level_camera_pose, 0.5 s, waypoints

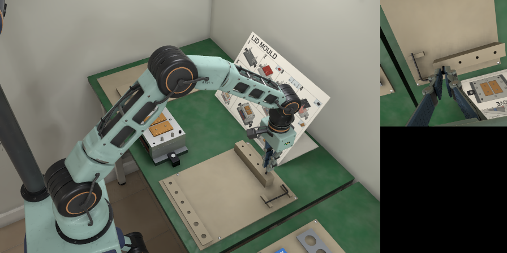R 264 969 741, 0 100 0, -46 0 89, 8. Base. Camera 1059, 1 73 68, 100 -1 0
R566742435500600500454500589008 B500500500

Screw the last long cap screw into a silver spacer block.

R563717436500600500444500583000
